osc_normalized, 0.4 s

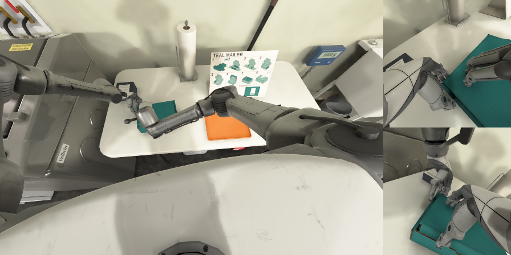R 567 166 848, 11 20 -97, 99 -1 11, 92, tips 9 -10 132, 24 97 136, 6 99 136, -12 98 132. L 649 214 821, -37 -12 -92, -87 39 30, 59, tips 13 -13 134, 25 -88 135, 6 -89 135, -11 -89 131. Base. Head -13 64. Camera 116 -13 1505, 43 -10 -90, -23 -97 0

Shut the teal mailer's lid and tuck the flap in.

[-0.038, 0.014, -0.037, 0.009, 0.179, 0.036, -0.63, 0.000, 0.000, 0.000, 0.000, 0.000, 0.000, 0.008, 0.033, -0.011, 0.009, -0.008, -0.008, 0.000, 0.000, 0.000, 0.000, 0.000, 0.000, -0.07, 0.000, 0.002, 0.007, 0.000, 0.000, 0.000, 0.000, 0.000, 0.000, 0.000, 0.000, 0.000, 0.000, 0.000, 0.000, 0.000, 0.000]
